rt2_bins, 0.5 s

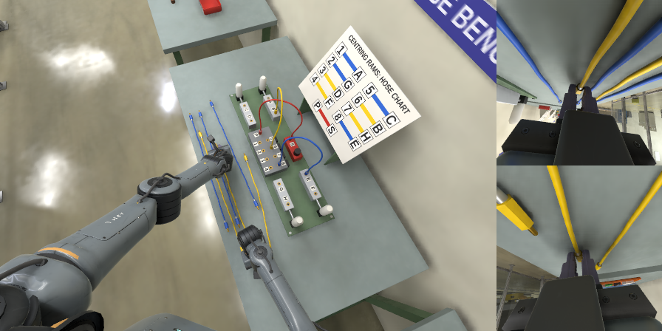R 160 -49 23, -45 -34 -83, 61 -79 0, 14. L 607 291 23, 54 42 -73, -62 79 0, 14. Base. Camera 214 16 970, 35 11 -93, 29 -96 0

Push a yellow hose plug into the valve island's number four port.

0 136 121 158 158 89 110 255 127 127 164 98 168 142 255 128 128 128
